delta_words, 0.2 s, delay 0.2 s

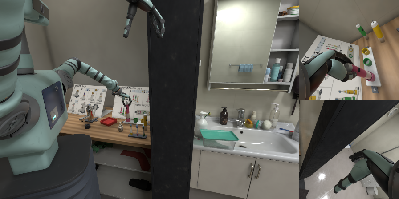R -17 -53 452, 0 100 0, 96 0 28, 81, tips 13 -10 103, 18 89 104, 3 90 105. L -196 396 1105, 0 100 2, -95 1 -30, 17, tips 13 -26 104, 20 -55 105, 6 -55 105. Base. Camera 1406, -1 30 95, 100 3 0

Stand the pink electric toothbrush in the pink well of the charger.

R right 0 L down 11 tipaway 0 close 14t501487496i499506498m500508497 B500500500
